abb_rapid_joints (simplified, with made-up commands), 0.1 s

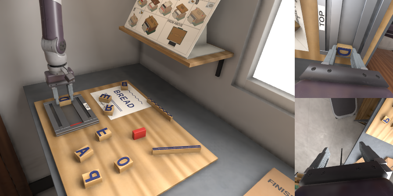R joints -25 26 14 121 0 19 25, 346 -51 287, 0 0 -100, 0 100 0, 94. L joints 101 69 20 100 0 -9 47, 4 484 42, 0 0 -100, -53 -85 0, 45. Torso joints 890. Base. Camera 569 -28 514, -31 78 -54, 91 40 6
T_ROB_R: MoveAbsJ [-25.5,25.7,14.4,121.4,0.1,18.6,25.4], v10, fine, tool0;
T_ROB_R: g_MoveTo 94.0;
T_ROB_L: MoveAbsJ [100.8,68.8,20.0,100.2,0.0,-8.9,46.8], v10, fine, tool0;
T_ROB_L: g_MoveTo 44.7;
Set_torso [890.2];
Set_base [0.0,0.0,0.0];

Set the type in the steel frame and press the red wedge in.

T_ROB_L: MoveAbsJ [100.9,69.1,19.9,99.9,0.2,-8.7,47.0], v20, fine, tool0;
T_ROB_L: g_MoveTo 58.7;
Set_base [0.0,0.1,0.0];
